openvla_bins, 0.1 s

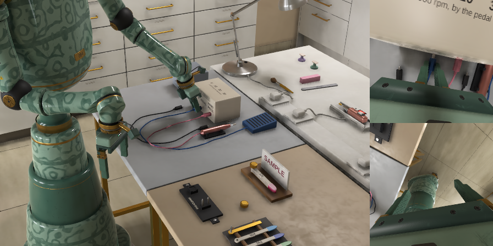R -209 120 1537, 1 86 51, -37 48 -80, 110. L 46 -62 2083, 31 74 61, 43 46 -78, 15. Base. Camera 1044, -1 -86 -51

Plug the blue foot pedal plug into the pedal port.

128 128 128 128 128 128 255 130 128 129 128 128 128 1 128 128 128
